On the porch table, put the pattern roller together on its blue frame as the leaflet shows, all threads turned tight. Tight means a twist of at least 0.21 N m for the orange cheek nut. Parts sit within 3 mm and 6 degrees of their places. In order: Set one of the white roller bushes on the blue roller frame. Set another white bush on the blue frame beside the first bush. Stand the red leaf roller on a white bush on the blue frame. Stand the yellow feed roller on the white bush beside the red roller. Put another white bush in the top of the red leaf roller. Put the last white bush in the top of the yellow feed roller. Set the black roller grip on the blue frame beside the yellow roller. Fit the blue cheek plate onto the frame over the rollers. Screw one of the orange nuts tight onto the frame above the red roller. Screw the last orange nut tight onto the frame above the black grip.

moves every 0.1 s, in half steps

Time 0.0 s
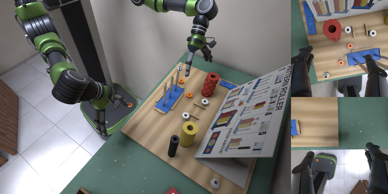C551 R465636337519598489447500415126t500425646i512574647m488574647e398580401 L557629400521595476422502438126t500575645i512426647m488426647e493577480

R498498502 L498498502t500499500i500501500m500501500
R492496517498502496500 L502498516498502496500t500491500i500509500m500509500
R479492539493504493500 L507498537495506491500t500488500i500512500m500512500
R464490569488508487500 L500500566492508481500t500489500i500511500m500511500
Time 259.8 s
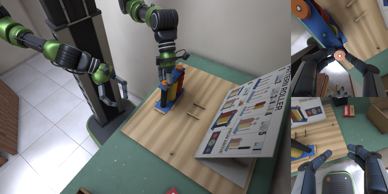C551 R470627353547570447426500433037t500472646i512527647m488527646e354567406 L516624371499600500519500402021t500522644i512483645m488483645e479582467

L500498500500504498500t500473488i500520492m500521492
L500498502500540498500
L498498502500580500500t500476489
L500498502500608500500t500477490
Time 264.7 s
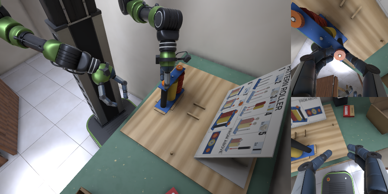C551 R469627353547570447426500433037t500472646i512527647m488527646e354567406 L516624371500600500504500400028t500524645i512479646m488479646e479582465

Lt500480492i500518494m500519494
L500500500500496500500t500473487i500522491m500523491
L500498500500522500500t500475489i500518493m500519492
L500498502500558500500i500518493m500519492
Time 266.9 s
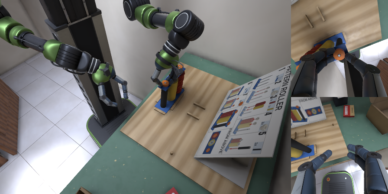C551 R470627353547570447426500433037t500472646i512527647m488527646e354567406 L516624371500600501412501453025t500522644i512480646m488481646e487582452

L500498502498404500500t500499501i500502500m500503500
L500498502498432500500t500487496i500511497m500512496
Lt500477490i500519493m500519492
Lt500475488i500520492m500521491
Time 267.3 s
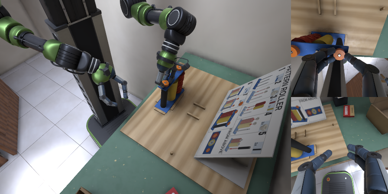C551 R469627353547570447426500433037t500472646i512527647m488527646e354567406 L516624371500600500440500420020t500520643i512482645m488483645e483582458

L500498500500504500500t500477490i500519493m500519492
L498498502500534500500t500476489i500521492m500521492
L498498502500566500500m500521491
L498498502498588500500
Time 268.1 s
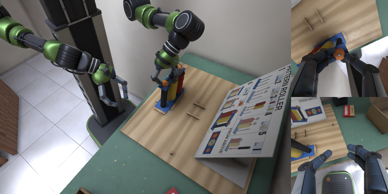C551 R470627353547570447426500433037t500472646i512527647m488527646e354567406 L516624371500600500406500466019t500519643i512482646m488484645e488582450

hold
hold
hold
Lt500487495i500512496m500510496
L500498500500498500500t500499500i500501500m500501500
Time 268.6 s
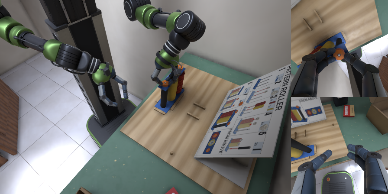C551 R470627353547570447426500433037t500472646i512527647m488527646e354567406 L516624371499600500405499468019t500519643i512482646m488484645e488582450

L500500500500468498500t500501500i500499500m500499500
L500500500500434498500t500502500i500498500m500498500
L500500502500410500500
L500498502500406500500t500499501i500503500m500502500
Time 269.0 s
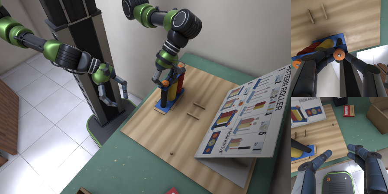C551 R470627353547570447426500433037t500472646i512527647m488527646e354567406 L516624371500600500420500440025t500522643i512480646m488481646e485582454

L498498502500432500500t500488497i500512497m500512497
Lt500478491i500519493m500519493
L500500500498490500500t500480492i500516494m500516494
L500500500498506500500
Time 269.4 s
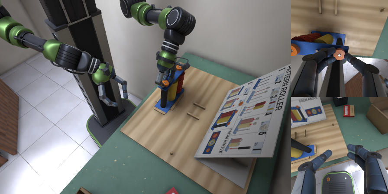C551 R470627353547570447426500433037t500472646i512527647m488527646e354567406 L516624371500600500441500419019t500520643i512482646m488484646e483582458

L500498502498536500500t500480491i500517493m500517493
L498498502500566500500t500477490i500520492m500519492
L498500502500590500500t500480491i500517493m500516493
L500500500500594500500t500477489i500521491m500517492
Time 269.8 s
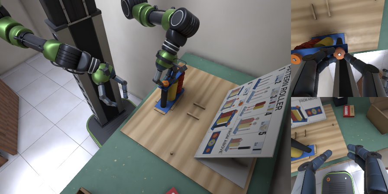C551 R469627353547570447426500433037t500472646i512527647m488527646e354567406 L516624372500600500419500441018t500519643i512480646m488487645e485582454

L500500500500568500500t500477489i500524489
L500500498500538500500t500478490i500526489m500514494
Li500531487m500510496
Lt500485494i500533485m500505499
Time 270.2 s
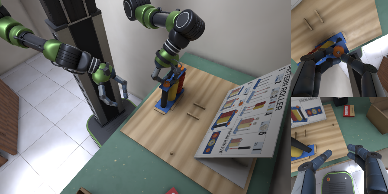C551 R470627353547570447426500433037t500472646i512527647m488527646e354567406 L516623372500600500405500468006t500511639i512477647m488499639e488582450

L500504498t500487496i500533485m500505498
L500504498500500500500
Lt500489496i500528488
Lt500495498i500513496m500501500
Lt500500499i500499500m500498501
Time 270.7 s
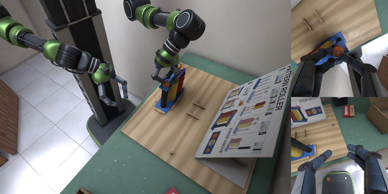C551 R469627353547570447426500433037t500472646i512527647m488527646e354567406 L516623372499600500405499468005t500511640i512476647m488501639e488582450

Lt500502500i500498500m500496501
Lt500504501i500498500m500495501
Lt500505501i500497500m500494501
Lt500513504i500496499m500479505
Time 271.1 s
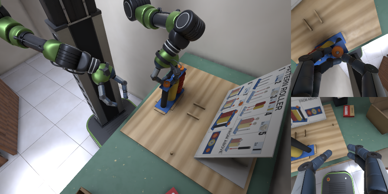C551 R469627353547570447426500433037t500472646i512527647m488527646e354567406 L516623371500600500405500468013t500515640i512472648m488498639e488582450

Lt500517505m500472507
Lt500512504i500499499m500468507
Lt500505502i500501499m500474504
Lt500500501i500503500m500492502
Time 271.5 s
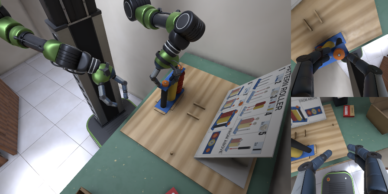C551 R470627353547570447426500433037t500472646i512527647m488527646e354567406 L516624371500600500405500468043t500528645i512471646m488465647e488582450

Lm500504500
Lm500509500
hold
hold
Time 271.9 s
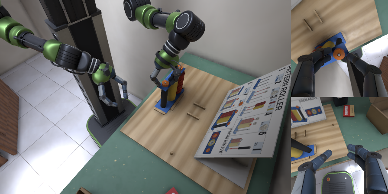C551 R470627353547570447426500433037t500472646i512527647m488527646e354567406 L516624371500600500405500468038t500528645i512473647m488473647e488582450

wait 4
L498502502
hold
hold
hold
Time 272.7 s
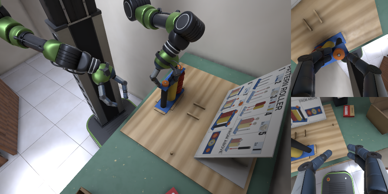C551 R470627353547570447426500433037t500472646i512527647m488527646e354567406 L516624371500600500405500468038t500528645i512473647m488473647e488582450

L500492500500492500500
L500484502500482500500
L498476502500472500500
L498470502500464500500
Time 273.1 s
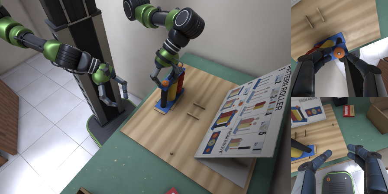C551 R470627353547570447426500433037t500472646i512527647m488527646e354567406 L516621372500600500409500458038t500528645i512473647m488473647e487582451

L498466502500460500500
L497468506498460498500t500505500i500496500m500496500
L486478532489468491500t500506500i500494500m500494500
L475492560478478483500
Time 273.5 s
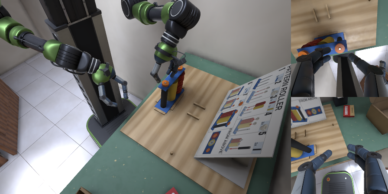C551 R470627352547570447426500433037t500472646i512527647m488527646e354567406 L515617374503600497421500439046t500532645i512469647m488469647e485582455

L466500583471488476500t500503500
L461504592466494472500
L462506596466496470500
L462508594466496470500
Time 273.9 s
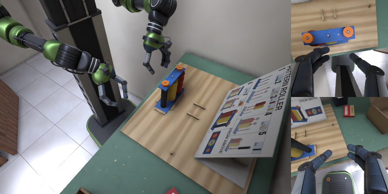C551 R469627353548570447426500433037t500472646i512527647m488527646e354567406 L509618389519596478423500436049t500534645i512467647m488467647e469578481

L463508591466496470500
L463508589466496472500
L465508587468496472500
L468508583470496474500
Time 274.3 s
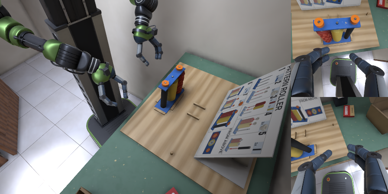C551 R469627353548570447426500433037t500472646i512527647m488527646e354567406 L503619404535585460425500434049t500534645i512467647m488467647e451563506

L474506568477496477500
L480506551482498482500
L490504530
hold
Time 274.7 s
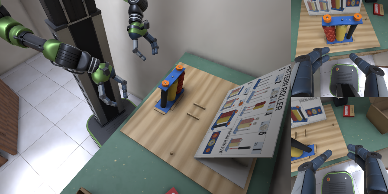C551 R469627353548570447426500433037t500472646i512527647m488527646e354567406 L500619412543577452426500433049t500534645i512467647m488467647e438550513

hold
hold
L500500500
hold
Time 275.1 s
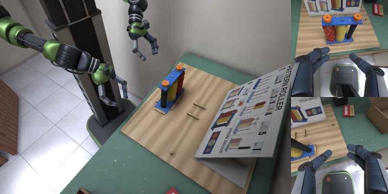C551 R469627353547570447426500433037t500472646i512527647m488527646e354567406 L500619412543577452426500433049t500534645i512467647m488467647e436549512

hold
hold
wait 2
L502500498
L503502496
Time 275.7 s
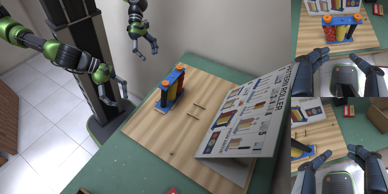C551 R469627353547570447426500433037t500472646i512527647m488527646e354567406 L500619412543577452426500433049t500534645i512467647m488467647e436549513

hold
hold
hold
hold
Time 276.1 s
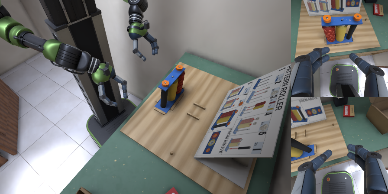C551 R469627353547570447426500433037t500472646i512527647m488527646e354567406 L500620412543577452425500433049t500534645i512467647m488467647e437550513

hold
hold
hold
hold
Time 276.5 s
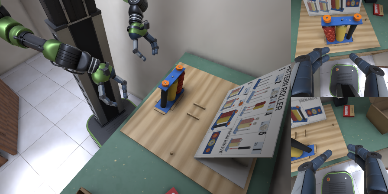C551 R469627353547570447426500433037t500472646i512527647m488527646e354567406 L500620412543577452426500433049t500534645i512467647m488467647e437550513

hold
hold
hold
hold
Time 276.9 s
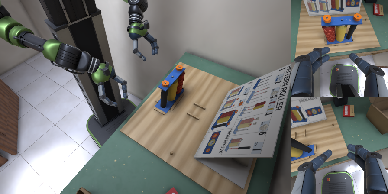C551 R469627353547570447426500433037t500472646i512527647m488527646e354567406 L500620412543577452426500433049t500534645i512467647m488467647e437550513

done
